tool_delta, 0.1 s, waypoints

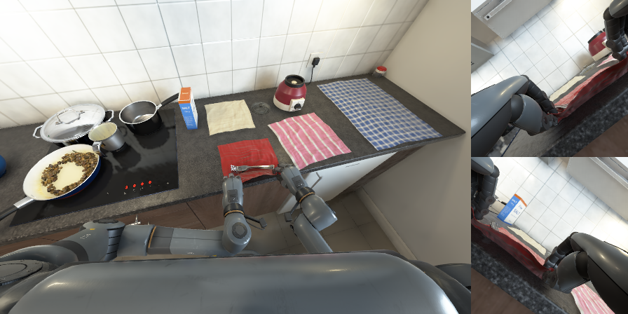R 171 581 322, -23 76 60, -26 -65 72, 0, tips 17 42 122, 24 55 125, 6 53 124, -13 49 121. L -4 578 283, -8 76 65, 8 65 -75, 0, tips 17 -39 124, 24 -53 125, 6 -51 125, -13 -47 121. Base. Head -2 55. Camera 1520, 0 82 57, 100 0 0

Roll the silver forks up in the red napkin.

R499518501521500500500t502511496i499491497m500497499r500501500 L498481500479501500500t502484494i499509496m500505497r499500500 B500500500 E503500
